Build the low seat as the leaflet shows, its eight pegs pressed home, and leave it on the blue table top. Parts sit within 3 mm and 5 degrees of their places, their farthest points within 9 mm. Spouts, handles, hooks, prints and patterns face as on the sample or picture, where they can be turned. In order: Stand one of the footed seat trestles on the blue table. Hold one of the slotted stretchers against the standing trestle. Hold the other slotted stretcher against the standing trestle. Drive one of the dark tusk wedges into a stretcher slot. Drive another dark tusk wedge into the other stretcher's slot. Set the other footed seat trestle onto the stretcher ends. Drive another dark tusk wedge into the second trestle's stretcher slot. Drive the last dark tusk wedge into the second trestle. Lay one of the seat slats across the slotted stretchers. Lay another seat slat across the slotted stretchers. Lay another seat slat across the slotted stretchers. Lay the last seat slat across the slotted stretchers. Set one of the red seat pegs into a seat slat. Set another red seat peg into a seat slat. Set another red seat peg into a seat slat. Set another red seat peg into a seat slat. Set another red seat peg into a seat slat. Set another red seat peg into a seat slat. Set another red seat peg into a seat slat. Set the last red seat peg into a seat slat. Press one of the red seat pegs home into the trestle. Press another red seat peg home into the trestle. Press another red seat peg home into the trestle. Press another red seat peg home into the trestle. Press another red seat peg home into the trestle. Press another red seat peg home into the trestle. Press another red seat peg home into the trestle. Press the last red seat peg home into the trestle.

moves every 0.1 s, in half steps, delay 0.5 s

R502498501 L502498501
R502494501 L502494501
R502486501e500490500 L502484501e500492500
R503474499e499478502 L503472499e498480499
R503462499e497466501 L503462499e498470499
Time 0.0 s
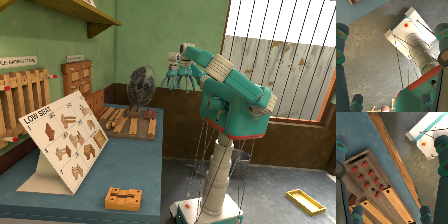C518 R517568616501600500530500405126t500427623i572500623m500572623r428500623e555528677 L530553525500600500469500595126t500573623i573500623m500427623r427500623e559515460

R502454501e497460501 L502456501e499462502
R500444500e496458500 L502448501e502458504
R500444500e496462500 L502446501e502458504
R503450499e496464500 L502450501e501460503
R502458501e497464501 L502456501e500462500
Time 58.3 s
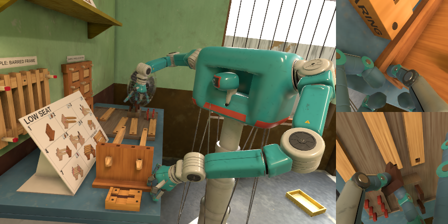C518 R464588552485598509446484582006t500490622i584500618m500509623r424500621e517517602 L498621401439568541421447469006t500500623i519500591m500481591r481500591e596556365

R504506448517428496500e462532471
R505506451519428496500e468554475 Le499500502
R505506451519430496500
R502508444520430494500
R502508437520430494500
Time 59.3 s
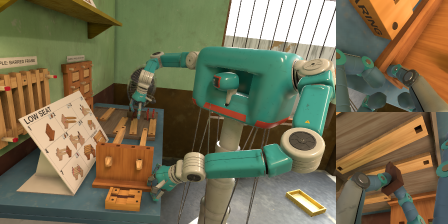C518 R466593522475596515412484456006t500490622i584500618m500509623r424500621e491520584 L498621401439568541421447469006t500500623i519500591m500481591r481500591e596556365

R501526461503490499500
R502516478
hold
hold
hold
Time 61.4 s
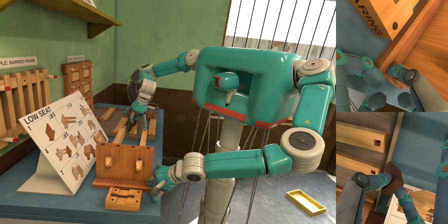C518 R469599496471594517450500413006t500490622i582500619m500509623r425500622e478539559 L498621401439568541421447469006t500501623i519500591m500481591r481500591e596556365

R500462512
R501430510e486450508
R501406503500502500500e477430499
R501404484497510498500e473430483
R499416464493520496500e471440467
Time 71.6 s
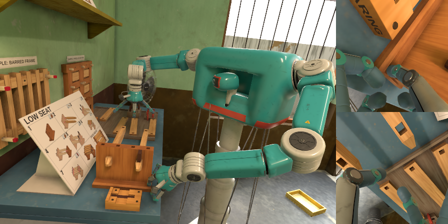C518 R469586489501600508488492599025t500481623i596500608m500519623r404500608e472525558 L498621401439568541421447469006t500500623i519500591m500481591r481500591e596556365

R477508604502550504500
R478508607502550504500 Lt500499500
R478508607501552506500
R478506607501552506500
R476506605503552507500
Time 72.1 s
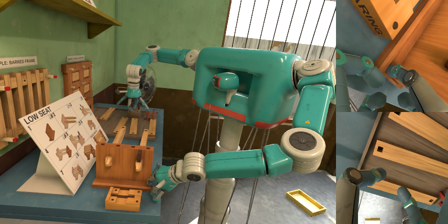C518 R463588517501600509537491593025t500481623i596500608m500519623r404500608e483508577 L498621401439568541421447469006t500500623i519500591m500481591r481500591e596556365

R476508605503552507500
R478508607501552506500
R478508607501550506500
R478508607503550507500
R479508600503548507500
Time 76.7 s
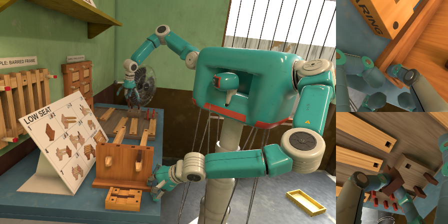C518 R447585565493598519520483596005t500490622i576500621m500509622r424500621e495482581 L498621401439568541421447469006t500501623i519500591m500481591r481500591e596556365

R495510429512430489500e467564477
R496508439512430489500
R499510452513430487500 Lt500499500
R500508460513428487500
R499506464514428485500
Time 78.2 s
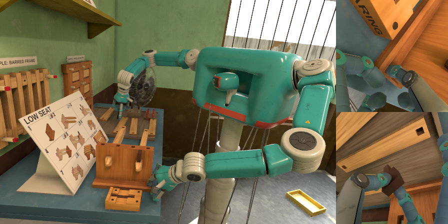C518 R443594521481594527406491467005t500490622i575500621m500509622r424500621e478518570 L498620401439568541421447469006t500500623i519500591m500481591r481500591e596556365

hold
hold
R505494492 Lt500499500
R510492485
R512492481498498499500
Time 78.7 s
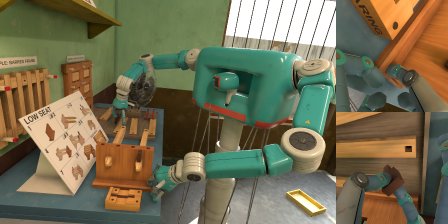C518 R443600512480594528420501440005t500490622i575500621m500509622r424500621e475525562 L498621401439568541421447469006t500500623i519500591m500481591r481500591e596556365

R512494481
R512494481
R512492481
R508494484
R505496484
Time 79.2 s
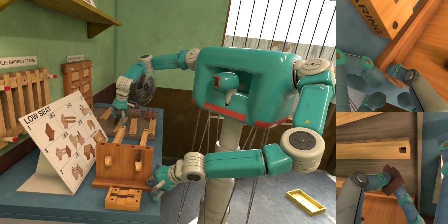C518 R444600509480594528420500441005t500490622i575500621m500509622r424500621e474526561 L498621401439568541421447469006t500500623i519500591m500481591r481500591e596556365

R503496488
R502496489
R501498487
R501498487
R501496487 Lt500499500
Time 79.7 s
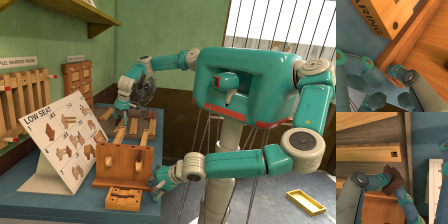C518 R447599504480594528420500440005t500490622i575500621m500509622r424500621e473527558 L498621401439568541421447469006t500500623i519500591m500481591r481500591e596556365

R501498487
R501498491
hold
hold
hold
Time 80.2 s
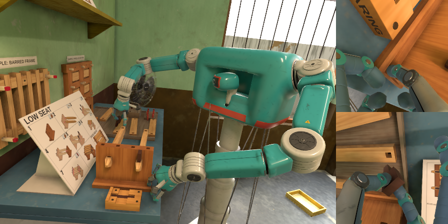C518 R447598501480594528420501440005t500490622i572500623m500509622r424500621e472529555 L498621401439568541421447469006t500500623i519500591m500481591r481500591e596556365

hold
R500482507
R500462514
R500432512
R501406503
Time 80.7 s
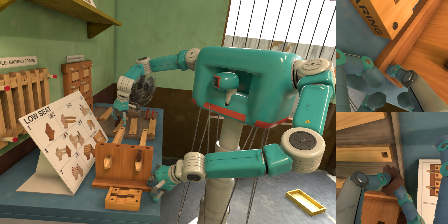C518 R447598499480594528420500440005t500490622i573500622m500509622r424500621e472529554 L498620400439568541421447469005t500500623i519500591m500481591r481500591e596556365

R502404485497502501500
R505416465496506500500
R510438435491512499500 Lt500500499
R513458409488516497500e475492430
R514468395486518496500e475480420
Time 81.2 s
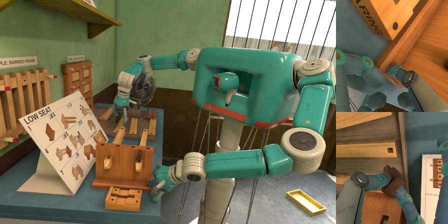C518 R447591501480594527420500440005t500490622i575500622m500509622r424500621e472524556 L498620400439568541421447469005t500500623i519500591m500481591r481500591e596556365

R513470393483520497500e481492414
R516474396483520497500e487496416
R516478396486520496500e491488414 Lt500499500
R514480395486518496500
R515482394484518495500
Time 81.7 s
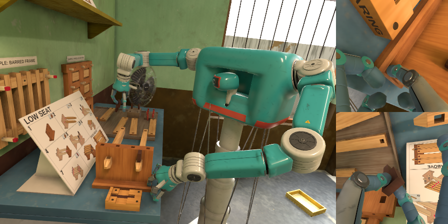C518 R449571488482596523415497447005t500490622i575500622m500509622r424500621e467518548 L498621401439568541421447469006t500500623i519500591m500481591r481500591e596556365

R515488394484520495500
R515492394487520494500
R516496392487518494500
R516500392485518493500
R515502394485520493500
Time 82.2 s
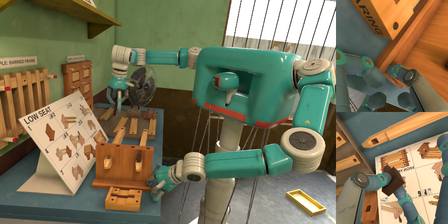C518 R452565458489599512407494464005t500490622i575500622m500509622r424500621e464515524 L498621401439568541421447469006t500500623i519500591m500481591r481500591e596556365

R513504393487520494500 Lt500499500
R514506395487518494500
R514510407488518493500
R508524439492512495500
R505540470496506500500
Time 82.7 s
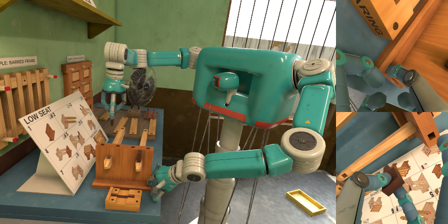C518 R456564428496600501402496482005t500490622i575500622m500509622r424500621e468517500 L498621400439568541421447469006t500500623i519500591m500481591r481500591e596556365

R500550493
R500550504
R500532507
hold
hold
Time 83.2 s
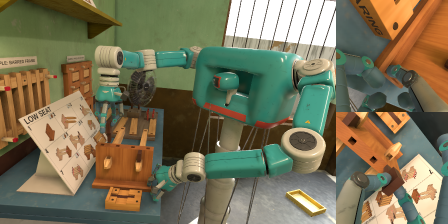C518 R460568402501600491400501498005t500490622i575500622m500509622r424500621e480516477 L498620400439568541421447469006t500500623i519500591m500481591r481500591e596556365

Lt500501500
hold
hold
R499508502
R499518502501502498500
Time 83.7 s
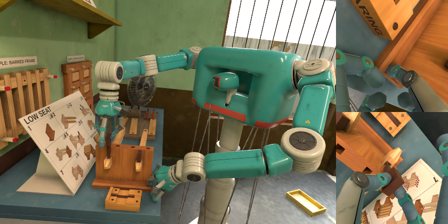C518 R460578402501600491400500499005t500490622i575500622m500509622r424500621e482521476 L498620400439568541421447469005t500500623i519500591m500481591r481500591e596556365

R501522503
R502520504 Lt500499500
R501520503
R501518503
R501516503
Rt500519487m500474480
hold
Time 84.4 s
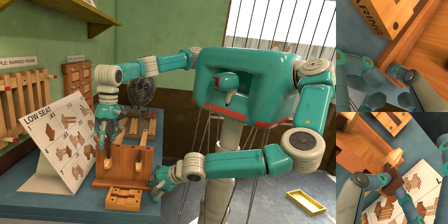C518 R460581402501600491400501500005t500490622i575500622m500509622r424500621e482523476 L498621400439568541421447469006t500500623i519500591m500481591r481500591e596556365

hold
R500506504t500510494m500485491
R499502502t500499500m500499500
R500500500t500498500m500501500
R502496501m500502500
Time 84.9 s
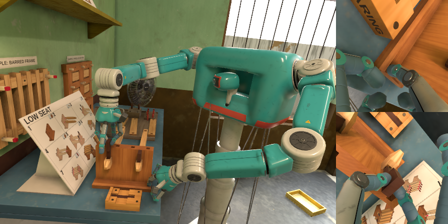C518 R460583402501600490400501500005t500490622i575500622m500508621r424500621e483524476 L498621401439568541421447469006t500500624i519500591m500481591r481500591e596556365

R501490503
R500484504i501500499m500501500r499500499
R498474503m500501500
R500470504t500502501i521500487m500499501r479500487
R501480503m500498501
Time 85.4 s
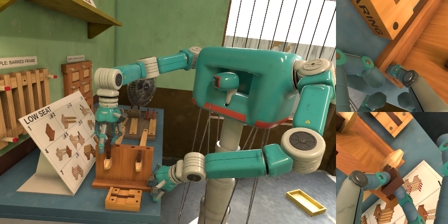C518 R460583402501600491400501500008t500487622i575500622m500509622r424500621e483524475 L498620400439568541421447469006t500500623i519500591m500481591r481500591e596556365

Rt500502501
Rt500504501m500496501
R502500501t500504500m500496500
R501506503t500505500m500495500
R502512504t500505500m500494500
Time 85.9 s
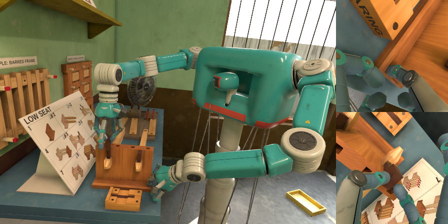C518 R460579402501600491400501500010t500487622i579500620m500511622r420500619e481522477 L498620400439568541421447469006t500500623i519500591m500481591r481500591e596556365

R501520506t500505500
R499530509t500505497m500492495 Lt500499499
R499544509t500514489i496500503m500479483r502500502
R498552506t500523481i495500504m500468470r505500504
R498552506t500525480i495500504m500467469
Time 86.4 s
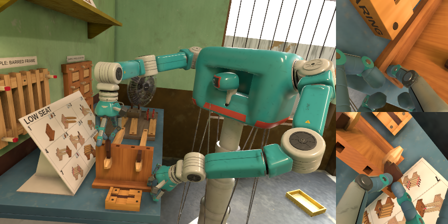C518 R460579403501600491400501500002t500492623i596500609m500507623r404500609e481522477 L498620400439568541421447469006t500500623i519500591m500481591r481500591e596556365

R498552506t500525481i495500504r505500504
R498554506i495500504r505500504 Lt500498499
R500552507i494500504r505500504
R500542507i494500504r506500504
Ri494500504r506500504 Lt500497499
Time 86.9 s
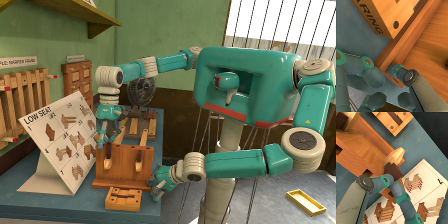C518 R460582403501599490400501500000t500493623i593500611m500505622r405500610e481524477 L498621401439568541421447469007t500501623i519500591m500481591r481500591e596556365

Ri494500503
Ri494500503r504500503
R501532506
R500522504i495500502r502500501 Lt500498498
R501510503i496500502r498500499
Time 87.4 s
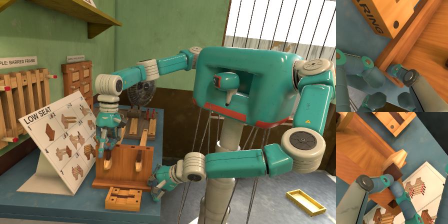C518 R460588403501599490400501500000t500493623i586500616m500505622r413500616e483527477 L498621401439568541421447469007t500501623i519500591m500481591r481500591e596556365

R500498500
R501484498t500524481m500468470
R501464498t500517487i505500498m500476480r496500498
R503452499t500503496i514500492m500494494r491500494 Lt500499500
R501468503t500490502i516500490m500511502
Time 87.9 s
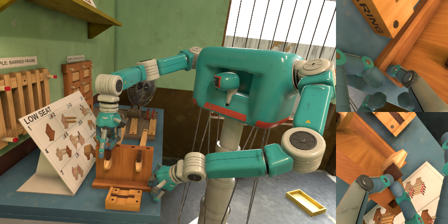C518 R460588403501599490400501500000t500493623i578500620m500505622r418500619e483526476 L498620401439568541421447469006t500500623i519500591m500481591r481500591e596556365

R502488501t500489502i514500490m500512502r489500491 Lt500499500
Ri510500493m500511503r494500495
Rt500496501r495500495
Ri504500497 Lt500500501
hold
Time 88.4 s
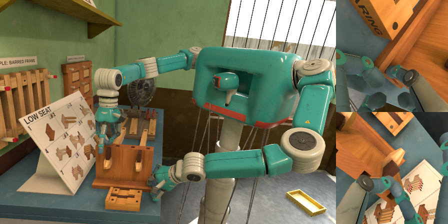C518 R460582403501600491400501500000t500495621i580500620m500503621r415500617e482523477 L498621401439568541421447469005t500499622i519500591m500481591r481500591e596556365

R500490507500508500500t500496500m500504500e495506508
R503476518501522498500r499500500 Lt500501500
R503472540502542497500t500497500r500500501
R505482563504560493500r500500501
R508490578504572493500 Lt500501500
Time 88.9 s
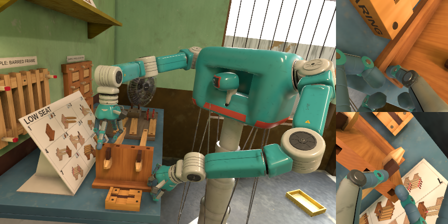C518 R460581403501600491400501500016t500485623i596500609m500515623r405500609e482523477 L498620401439568541421447469005t500499623i519500591m500481591r481500591e596556365

R507492582506576494500
R508490588506578494500r499500499 Lt500501501
R508490592504578493500e476522587 Lt500501501
R509492595505574496500
R507492590505570496500 Lt500502501
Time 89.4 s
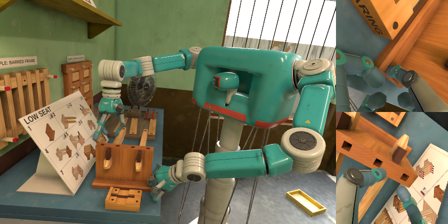C518 R461577411501600492404503529024t500481623i597500608m500518623r403500608e475524486 L498620401439568541421447469005t500499623i519500591m500481591r481500591e596556365

R508490578505570496500
R507492571505574496500
R507492568505576496500
R506492570504578498500
R506492573506578499500
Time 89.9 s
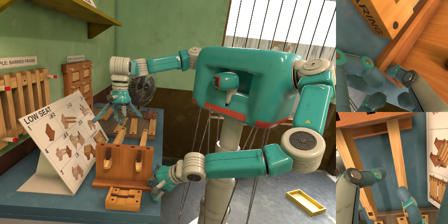C518 R463575435501600495448505585024t500481623i597500608m500519623r405500610e468529510 L498620401439568541421447469005t500499623i519500591m500481591r481500591e596556365

R508492574506576499500
R507492571504572498500
R505494567503568499500e511500561
R502494549503550499500e509502541
R502496523
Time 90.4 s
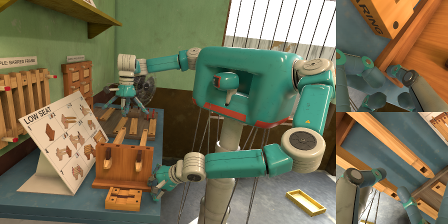C518 R464573455501600497515503599024t500481623i597500608m500519623r405500610e467530529 L498620401439568541421447469006t500500623i519500591m500481591r481500591e596556365

hold
R500498500500500500500
hold
Rt500497501i498500501m500503501r500500499 Lt500502501
Rt500485505i493500506m500516505r505500504
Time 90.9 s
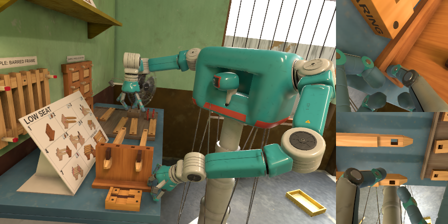C518 R466572473500600500570500572024t500481623i597500608m500519623r405500610e469529545 L498621401439568541421447469006t500500623i519500591m500481591r481500591e596556365

Rt500466505i485500511m500535505r513500510
Rt500456500i480500512m500546500r518500511
Rt500460495i482500510m500541495r516500508
Rr511500505
Rm500512496
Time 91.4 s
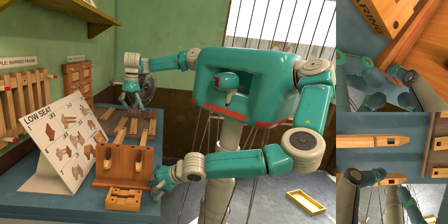C518 R466572473501600500571500570025t500481623i596500609m500519623r405500610e469529545 L498621401439568541421447469006t500500623i519500591m500481591r481500591e596556365

hold
hold
R476500520501516503500t500511500i491500500m500492500r509500500
R448502541500530504500t500513500i487500500m500488500r512500500
R430502555500540504500t500512500i488500500m500488500r511500500
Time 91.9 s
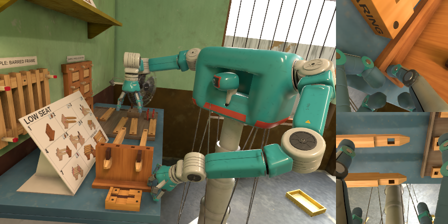C518 R466572473501600500571499570124t500430624i575500622m500568625r426500623e469529545 L498621401439568541421447469006t500500623i519500591m500481591r481500591e596556365

R421502561498546506500t500508499i489500499m500489499r510500499
R419504565498550506500t500506500i488500500m500489500r511500500
R416502565497550508500t500505500i488500500m500488500r511500500
R417502564497548508500t500505500i487500500m500488500r511500500 Lt500501501
R417502564497550508500t500506500i488500500m500488500r511500500
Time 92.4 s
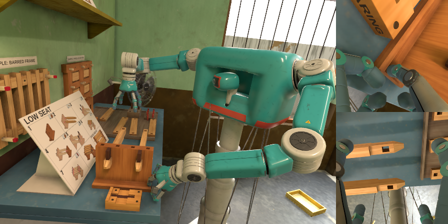C518 R460572478499600500579501562116t500435624i566500623m500565624r435500624e470528549 L498621401439568541421447469006t500500623i519500591m500481591r481500591e596556365

R416504565497550508500t500507500i488500500m500489500r511500500
R417504564496548507500t500508500i495500500m500495500r510500500
R417502564495548508500t500509500i495500500m500495500r505500500
R416502565495548508500t500509500r504500500
R416502565493550507500t500502499i495500499m500495499r505500499
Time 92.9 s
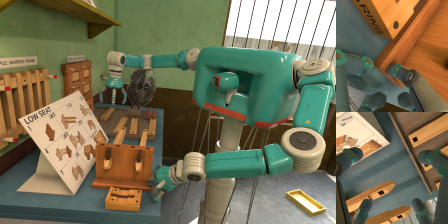C518 R438574495493600500598506521089t500446623i549500623m500548623r450500623e473523560 L498621401439568541421447469006t500500623i519500591m500481591r481500591e596556365

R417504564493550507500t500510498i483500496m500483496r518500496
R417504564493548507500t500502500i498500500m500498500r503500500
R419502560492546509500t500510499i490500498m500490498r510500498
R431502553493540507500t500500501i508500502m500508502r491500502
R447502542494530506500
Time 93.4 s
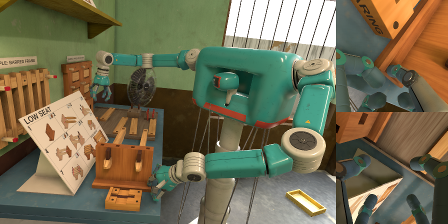C518 R415575513487599501596513474067t500458623i538500623m500538623r461500623e474522563 L498620401439568541421447469006t500500623i519500591m500481591r481500591e596556365

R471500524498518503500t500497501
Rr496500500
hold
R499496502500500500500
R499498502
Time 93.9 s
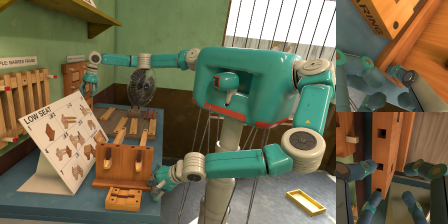C518 R393577530481598501575515435049t500466622i529500622m500529622r471500622e471523556 L498620401439568541421447469006t500500623i519500591m500481591r481500591e596556365

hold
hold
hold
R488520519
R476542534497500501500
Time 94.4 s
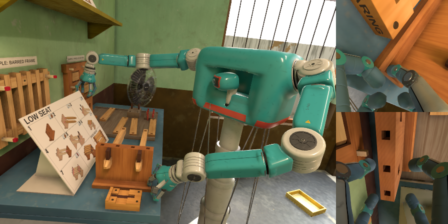C518 R389577533480598502569516429059t500463623i536500623m500536623r463500623e470523552 L498620401439568541421447469006t500500623i519500591m500481591r481500591e596556365

R478550531
R486546519t500504500i496500500m500495500r504500500
R494540510t500512500i488500500m500488500r512500500
R498534503t500512500i488500500m500488500r512500500
R499522502t500511500i489500500m500489500r512500500
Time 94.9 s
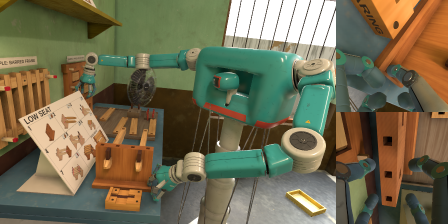C518 R388580535480598502569515429059t500463623i536500623m500537623r463500623e469523551 L498620401439568541421447469006t500500623i519500591m500481591r481500591e596556365

R500508500t500506497i490500496m500489496r509500496
Rt500516492i476500488m500476488r523500489
Rt500524487i467500481m500467480r532500481
Rt500524487i467500481m500467480r533500481 Lt500501500
Rt500524487i466500480m500465479r533500481
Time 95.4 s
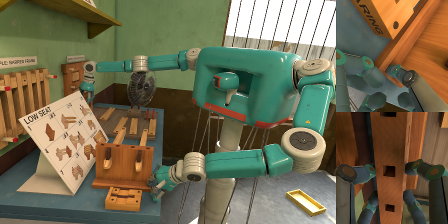C518 R385591539480598501569515430042t500472624i529500624m500529624r471500624e467527541 L498620401439568541421447469006t500500623i519500591m500481591r481500591e596556365

R502502501i465500479
R511492502m500465478
R519476503
R522452502 Lt500500501
R523428501
